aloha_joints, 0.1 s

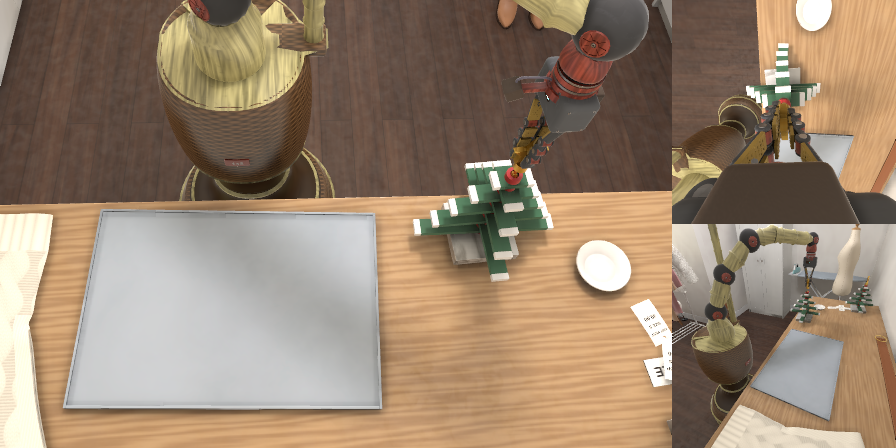R joints -51 25 11 60 -1 84 -44, 468 528 304, 1 0 -100, 100 8 1, 9. Torso joints 148. Base. Camera 955 174 1080, -43 5 -90, 3 100 4
[-0.882, 0.441, 0.192, 1.039, -0.009, 1.461, -0.766, 0.07, 0.148, 0.000, 0.000, 0.000]

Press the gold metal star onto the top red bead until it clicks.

[-0.877, 0.439, 0.201, 1.051, 0.002, 1.445, -0.772, 0.00, 0.148, 0.000, 0.000, 0.000]
